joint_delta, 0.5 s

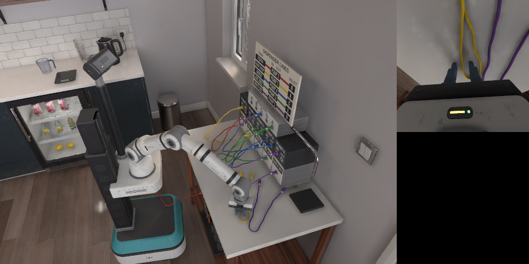R joints 41 49 68 5 64 -112, 571 -429 793, 3 7 -100, 93 -36 0, 27. Torso joints 347. Base. Camera 333 -1244 1997, 6 78 -63, 99 -12 -6

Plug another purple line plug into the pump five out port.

R500500500500500500473 B500500500
